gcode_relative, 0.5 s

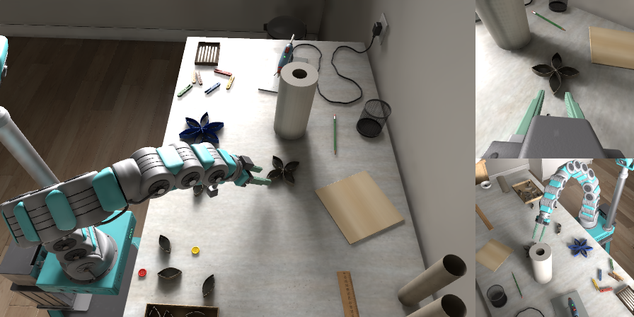R 612 159 62, 59 36 -72, 52 -85 0, 38. Camera 568 -392 895, -3 59 -81, 100 5 0

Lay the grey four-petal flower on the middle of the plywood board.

G91 G1 X11.2 Y7.4 Z-18.2
